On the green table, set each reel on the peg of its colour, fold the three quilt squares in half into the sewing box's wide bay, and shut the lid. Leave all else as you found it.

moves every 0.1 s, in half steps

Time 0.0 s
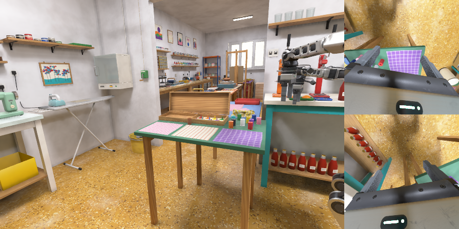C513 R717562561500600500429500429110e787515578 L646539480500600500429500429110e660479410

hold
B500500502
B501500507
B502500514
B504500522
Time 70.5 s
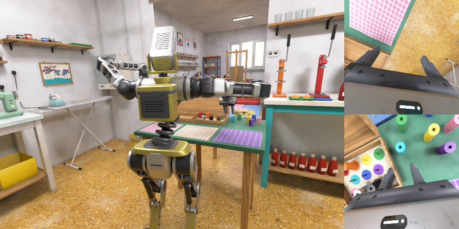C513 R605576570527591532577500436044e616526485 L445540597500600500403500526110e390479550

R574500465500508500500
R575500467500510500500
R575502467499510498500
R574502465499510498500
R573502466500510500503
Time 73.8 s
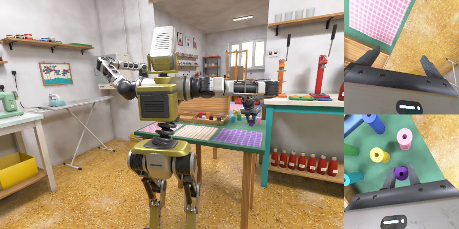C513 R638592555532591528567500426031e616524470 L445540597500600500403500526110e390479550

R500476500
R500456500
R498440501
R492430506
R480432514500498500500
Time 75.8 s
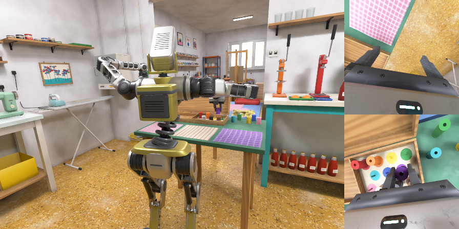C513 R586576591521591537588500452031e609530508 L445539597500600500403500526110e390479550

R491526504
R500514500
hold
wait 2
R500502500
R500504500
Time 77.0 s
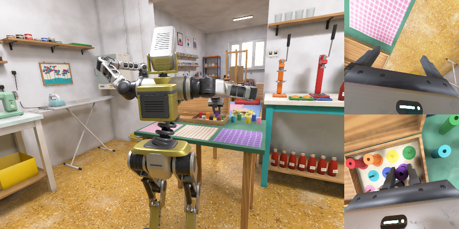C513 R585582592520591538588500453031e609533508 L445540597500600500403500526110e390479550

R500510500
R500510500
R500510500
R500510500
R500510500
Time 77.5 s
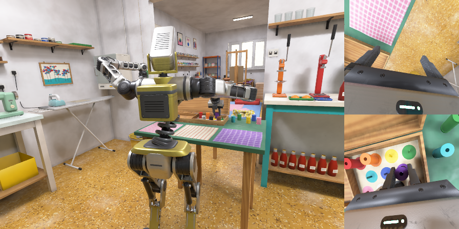C513 R585585592520590538588500453031e608534508 L445540597500600500403500526110e390479550

R500510500
R500510500
R500510500
R500508500
R500508500
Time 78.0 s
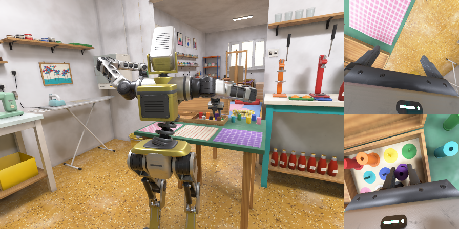C513 R585587592520591538588500453031e608535508 L445540597500600500403500526110e390479550

R500510500
R500510500
R500508500
R500506500
R500504500
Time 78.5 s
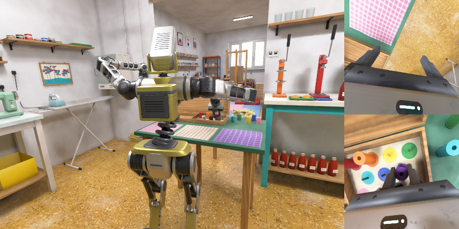C513 R585590592520590538588500453031e608536508 L445540597500600500403500526110e390479550

hold
hold
R500500500498500501510
R500500500498500501507
hold
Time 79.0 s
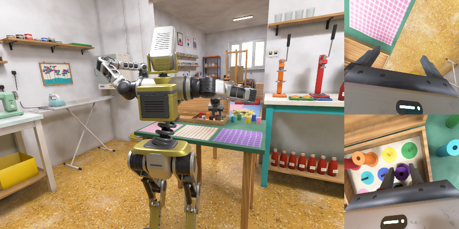C513 R585590592520591537588500453038e608536508 L445540597500600500403500526110e390479550

hold
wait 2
R499490498
R499476498
R500458500
R504446500
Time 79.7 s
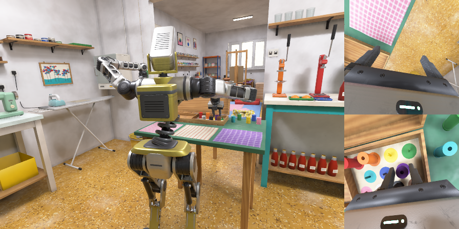C513 R585585592520591537588500453038e608534508 L445540597500600500403500526110e390479550

R522448496500502500500
R544460489500504500504
R564480484500504500500
R575496481500506500500
R580502481502508499500
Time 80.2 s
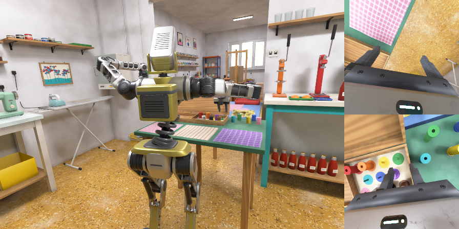C513 R598576589521591536586500450042e612530501 L445540597500600500403500526110e390479550

R578504481501506497504
R570508483499506498500
R558512487500506500500e507488479
R536518491e505492487
R515518495e501504493
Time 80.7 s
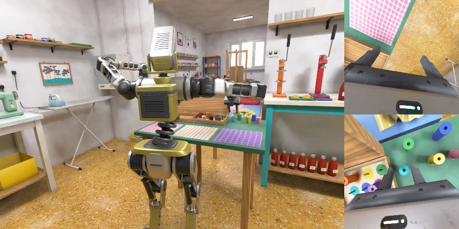C513 R615579585523590536584500445046e614528494 L445539597500600500403500526110e390479550

R504514498
hold
hold
hold
R498504501
R498510501500500500497
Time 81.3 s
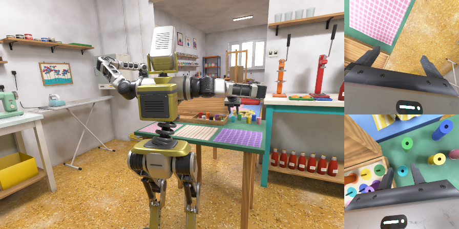C513 R615581585523590536584500445046e614529494 L445540597500600500403500526110e390479551

R500518500
R501522502
R499528503
R500530500498500501500
R499530498
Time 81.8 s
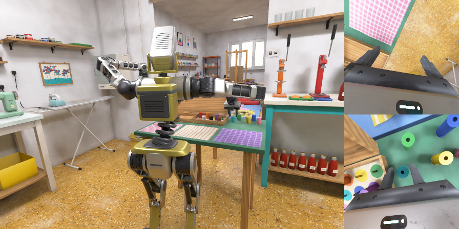C513 R615588585523591535584500445043e614531494 L444540597500600500403500526110e390479551

R500524500
R500518500
R500512500
hold
hold
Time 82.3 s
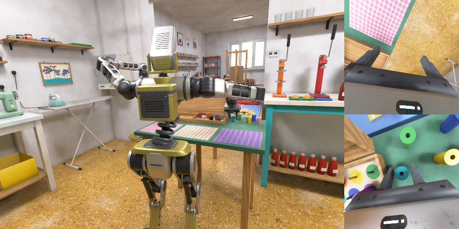C513 R615592585523591535584500445043e613533495 L445540597500600500403500526110e390479551

R500500500500500500483
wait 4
R500500500500500500494
hold
hold
R500490500
R500476500
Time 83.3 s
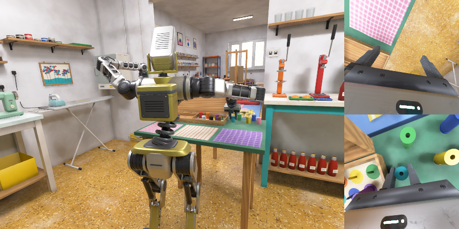C513 R615591585523591535584500445031e613532495 L445540597500600500403500526110e390479551

R500456500
R498442501
R493432504
R483432506
R459454516
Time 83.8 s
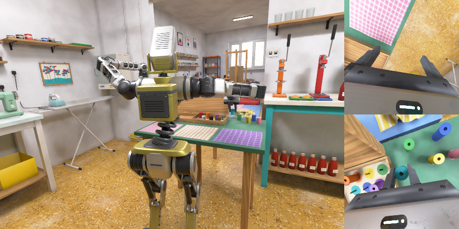C513 R613576585523591535584500446031e614528495 L445539597500600500403500526110e390479550

R436480525500498500500
R426494530500496500500e487498542
R426498530500496500500
R425500528500496500500
R425502528
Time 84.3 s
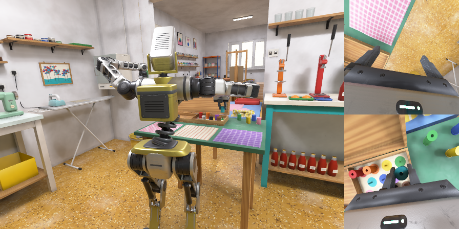C513 R594573593522591536585500448031e610528507 L445539597500600500403500526110e390479550

R423502529501498502500
R423500529501496502500
R425500528500496500500
R425500528500496500500
R426498530502496499500
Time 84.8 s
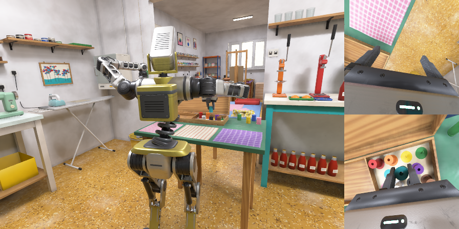C513 R575573600521591536587500450031e601531521 L445539597500600500403500526110e390479550

R427502529
R438516524500498500500
R455528518500498500500
R476530510
R492524502
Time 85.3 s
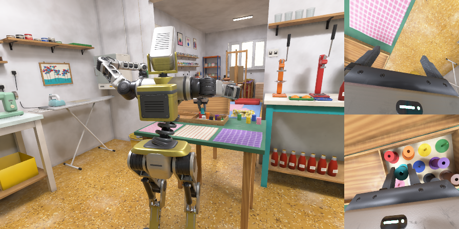C513 R559578606521591537588500452031e593533530 L445540597500600500403500526110e390479550

R499514498
hold
R500500500
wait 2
R500502500
hold
R500506500
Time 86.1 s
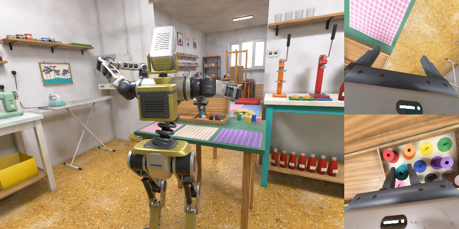C513 R559580606520591537588500452031e593534530 L445540597500600500403500526110e390479550

R500508500500498500500
R500508500
R500508500
R500510500
R500510500
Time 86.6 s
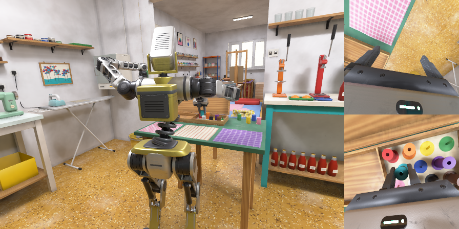C513 R559582606520591538588500453031e593535529 L445540597500600500403500526110e390479550

R500510500
R500510500
R500510500
R500510500
R500510500
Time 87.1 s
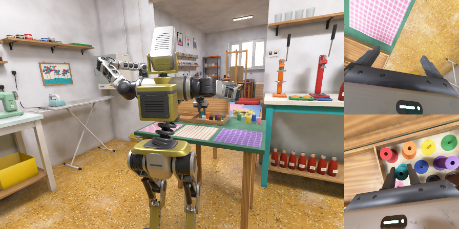C513 R559585606520591538588500453031e593537529 L445540597500600500403500526110e390479550

R500510500
R500510500
R500510500
R500510500
R499510498
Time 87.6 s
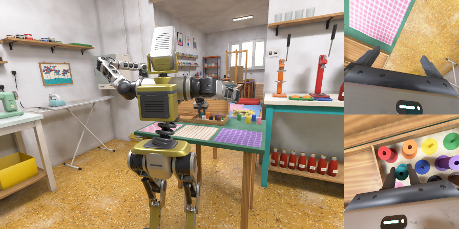C513 R559588606520591538588500453031e592538529 L445540597500600500403500526110e390479550

R499510498
R500508500
R500506500
R500504500
hold
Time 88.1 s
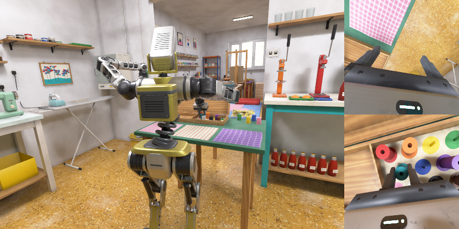C513 R559590606520591538588500453031e592539529 L445540597500600500403500526110e390479550

hold
R500500500500500500510
R500500500500500500507
hold
hold
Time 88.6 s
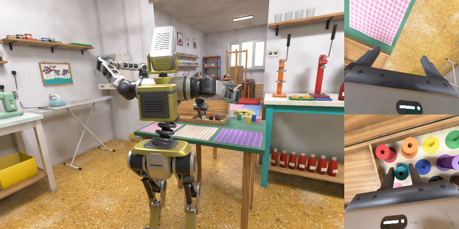C513 R559590606520591538588500453038e592539529 L445540597500600500403500526110e390479550

hold
hold
R500488500
R500476500
R500456500
R504444498
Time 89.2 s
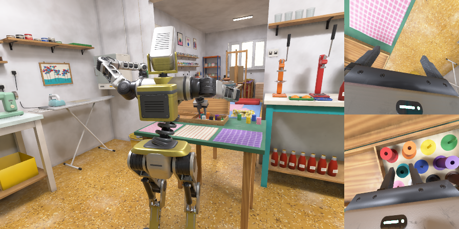C513 R559583606520590538588500453038e593537529 L445540597500600500403500526110e390479550

R525448492498502501500
R547462481
R563480473500504500500
R573494471500506500503
R578502468e541486448
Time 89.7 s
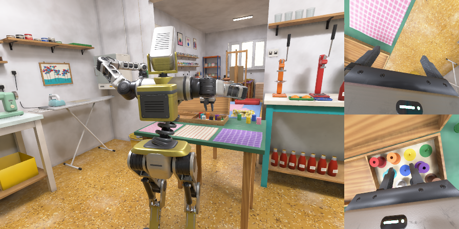C513 R574576600521591536587500450041e601532521 L445540597500600500403500526110e390479550

R578502468500504500500e539486445
R578500468500506500500
R575502467500506500500
R576502469500504500500
R578502468500504500500
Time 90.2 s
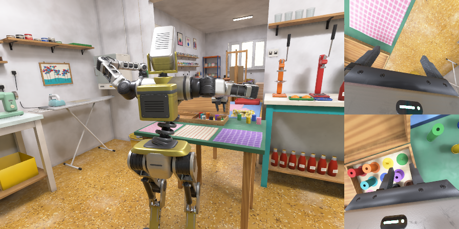C513 R595576591522591536584500446041e610530507 L444540597500600500403500526110e390479551

R578502468500506500500
R576502469499506498503
R576500469499504498500
R577500466500504500500
R577502466500506500500
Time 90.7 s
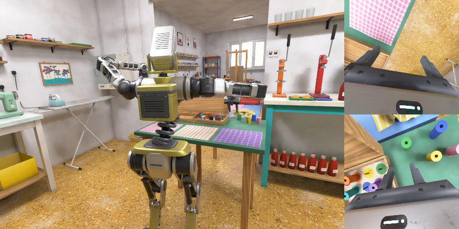C513 R616577582524591534582500442044e614528493 L445540597500600500403500526110e390479550

R576502469500506500500
R576500469500504500500
R575502467500504500500
R570506470500506500500
R559510475
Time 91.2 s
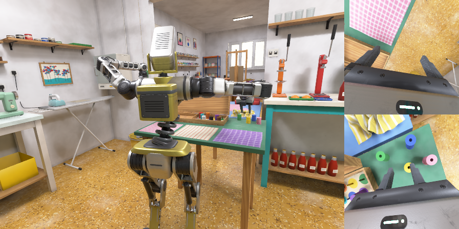C513 R635577575525591533579500439044e616526484 L445539597500600500403500526110e390479550

R536516487
R515520495
R504514498
hold
hold
R500504500
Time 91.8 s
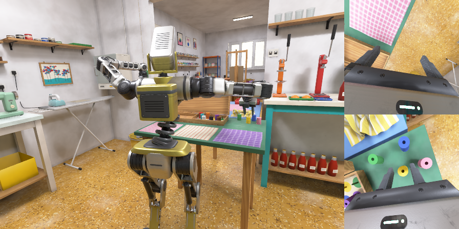C513 R640581573526591533579500438044e616527483 L445540597500600500403500526110e390479551

R500508500
R499516498500502500500
R499524498
R498528501
R501528502
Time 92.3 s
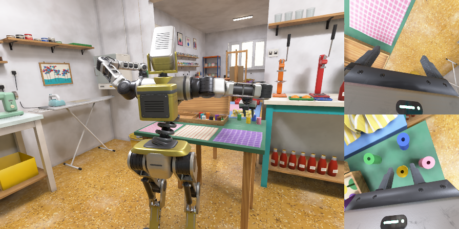C513 R639586573526591533578500438044e616528483 L445540597500600500403500526110e390479550

R500528500
R500526500
R500518500
R500512500
hold
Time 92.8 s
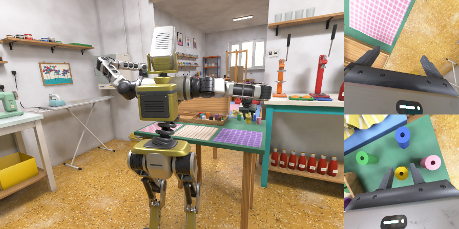C513 R640592573526591533578500438044e616529484 L445540597500600500403500526110e390479550

hold
R500500500499500498482
hold
hold
hold
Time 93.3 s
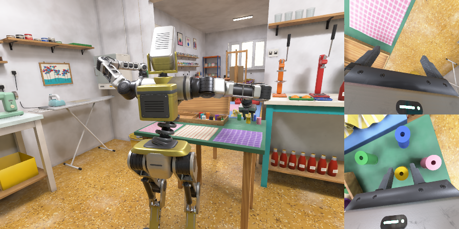C513 R639592573527591533578499438044e616530484 L445540597500600500403500526110e390479551

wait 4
R500500500500500500494
hold
hold
R500490500
R500476500
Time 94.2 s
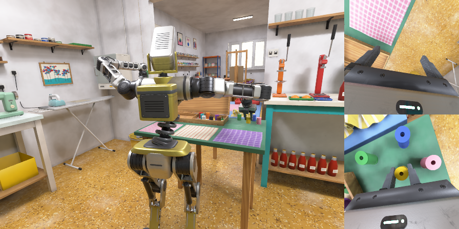C513 R639591573527591533578499438031e616529484 L445540597500600500403500526110e390479551

R500454500
R498440501
R489430505e503480501
R478434513500498500500e502480508
R458456528500496500500
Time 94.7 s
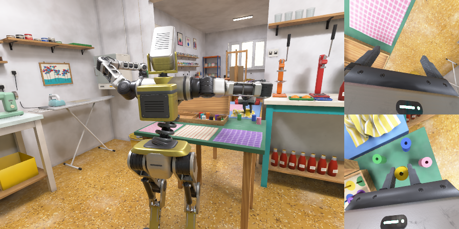C513 R638577573527591533578499438031e616525484 L445540597500600500403500526110e390479550

R437484540500494500500
R429498546500494500500
R429498546501494502500
R427498547501492502500
R429500546500492500500
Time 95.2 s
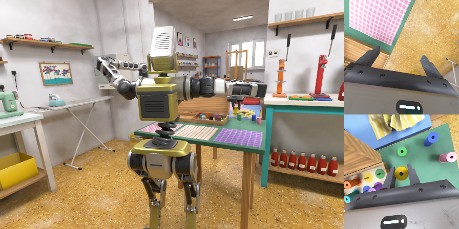C513 R621573585524591535582500442031e614527495 L445539597500600500403500526110e390479550

R429502546500492500500
R428500545500494500500
R428500545500494500500
R429500546500494500500
R429500546503492501500
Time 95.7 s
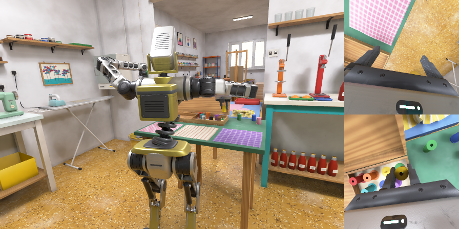C513 R601573597522591536585500448031e608529510 L445539597500600500403500526110e390479550

R430502544503492501500e473498549
R441512538500494500500
R454524529500496500500
R475530517
R492526506
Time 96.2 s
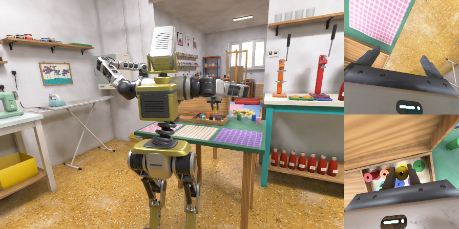C513 R585577607520590538588500452031e602531520 L444540597500600500403500526110e390479551

R500514500
R499504498
hold
R500500500
hold
R500502500
